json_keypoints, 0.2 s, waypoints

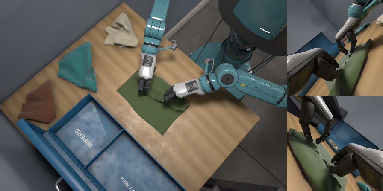R 592 -141 880, 37 20 -91, 80 43 42, 10, tips 15 35 123, 21 61 125, 4 61 125. L 558 -40 893, 37 -20 -91, -80 42 -42, 9, tips 15 -35 124, 21 -58 124, 4 -60 125. Base. Camera 821 64 1773, -21 -20 -96, -70 72 1
{"right": {"points": [547.1, -165.6, 988.5, 579.6, -147.7, 873.4, 603.6, -134.8, 886.1], "thumb": [14.8, 35.5, 123.5], "index": [21.2, 60.6, 125.3], "middle": [4.2, 60.7, 125.3]}, "left": {"points": [513.9, -15.7, 1002.2, 546.9, -33.9, 887.4, 569.9, -46.1, 899.5], "thumb": [15.2, -35.3, 123.5], "index": [20.9, -58.4, 124.4], "middle": [4.1, -59.7, 125.2]}, "base": [0.0, 0.0, 0.000]}

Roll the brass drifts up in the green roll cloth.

{"right": {"points": [546.0, -164.6, 988.2, 577.3, -147.3, 872.4, 603.7, -133.2, 886.4], "thumb": [15.8, 31.0, 124.6], "index": [21.1, 61.0, 125.6], "middle": [4.2, 60.7, 125.1]}, "left": {"points": [514.4, -16.2, 1001.4, 545.6, -33.2, 885.7, 571.2, -47.0, 899.0], "thumb": [15.1, -33.2, 124.0], "index": [20.8, -59.7, 124.7], "middle": [4.1, -60.2, 125.5]}, "base": [-0.2, 0.0, 0.000]}
